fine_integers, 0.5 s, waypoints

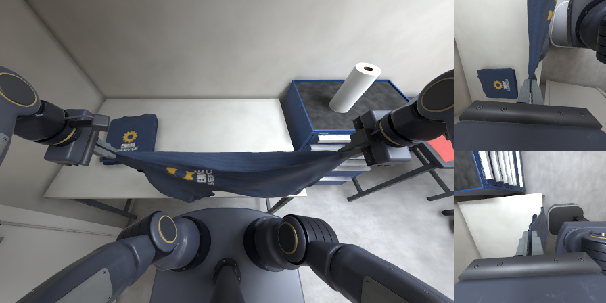R 256 -317 1243, 22 0 -97, -97 0 -22, 6. L 257 314 1244, 22 0 -97, -97 1 -22, 4. Base. Head 0 57. Camera 40 0 1588, 54 0 -84, 0 -100 0
25552,-31698,124309,-21014,21013,-2375,620,25667,31388,124376,-20944,21081,-2357,383,0,0,0,1,9992

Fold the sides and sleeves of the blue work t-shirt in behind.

25544,-31713,124329,-21021,21019,-2370,524,25664,31381,124392,-20948,21084,-2355,0,0,-2,0,-2,9988
